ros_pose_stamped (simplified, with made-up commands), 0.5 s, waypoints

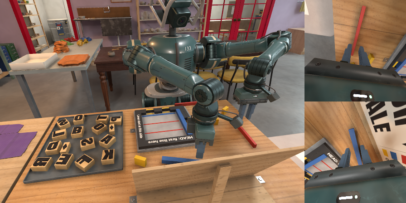R 607 -39 73, 0 0 -100, 96 -28 0, 30. L 459 210 75, -1 0 -100, -5 -100 0, 22. Base. Camera 978 -230 482, -86 10 -50, 13 99 -2
right_pose: {position: {x: 0.6067, y: -0.0394, z: 0.0734}, orientation: {x: 0.800, y: 0.600, z: 0.000, w: 0.000}}
right_gripper: {position: 0.0305}
left_pose: {position: {x: 0.4590, y: 0.2102, z: 0.0748}, orientation: {x: -1.000, y: 0.026, z: 0.003, w: 0.002}}
left_gripper: {position: 0.0219}
base: {forward: 0.0000, left: 0.0000, turn_left: 0.000}

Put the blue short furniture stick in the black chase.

right_pose: {position: {x: 0.6057, y: -0.0397, z: 0.0437}, orientation: {x: 0.799, y: 0.601, z: 0.000, w: 0.000}}
left_pose: {position: {x: 0.4590, y: 0.2100, z: 0.0749}, orientation: {x: -1.000, y: 0.025, z: 0.003, w: 0.002}}
base: {forward: 0.0003, left: 0.0000, turn_left: 0.001}
